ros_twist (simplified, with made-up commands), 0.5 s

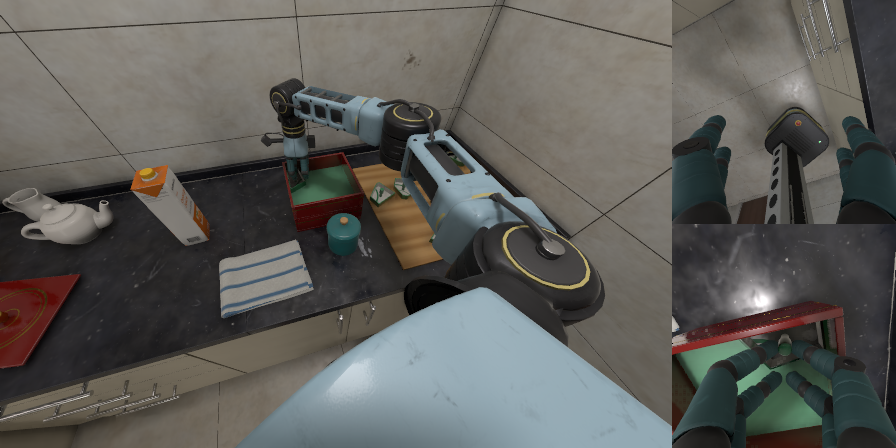R 607 -322 850, 0 1 -100, 80 -61 0, 10, tips 18 -12 131, 19 14 131, -19 9 130, -19 -10 130. L 289 407 940, 0 0 -100, 67 -74 0, 112, tips 19 66 131, 19 -66 131, -19 -66 131, -19 66 131. Base. Head -40 52. Camera 111 -48 1299, 47 -40 -78, -64 -77 0

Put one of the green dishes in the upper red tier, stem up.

right_twist: {linear: {x: -0.001, y: 0.000, z: -0.001}, angular: {x: 0.00, y: 0.00, z: 0.00}}
right_gripper: {position: 0.018}
right_thumb: {thumb_x: 0.000, thumb_y: -0.016, thumb_z: 0.002}
right_index: {index_x: 0.000, index_y: 0.017, index_z: 0.004}
right_middle: {middle_x: 0.000, middle_y: 0.014, middle_z: 0.003}
right_ring: {ring_x: 0.000, ring_y: -0.014, ring_z: 0.003}
left_twist: {linear: {x: 0.000, y: 0.000, z: 0.000}, angular: {x: 0.00, y: 0.00, z: 0.00}}
left_gripper: {position: 0.112}
left_thumb: {thumb_x: 0.000, thumb_y: 0.000, thumb_z: 0.000}
left_index: {index_x: 0.000, index_y: 0.000, index_z: 0.000}
left_middle: {middle_x: 0.000, middle_y: 0.000, middle_z: 0.000}
left_ring: {ring_x: 0.000, ring_y: 0.000, ring_z: 0.000}
cmd_vel: {linear: {x: 0.000, y: 0.000}, angular: {z: 0.000}}
head: {pan: 0.00, tilt: 0.00}
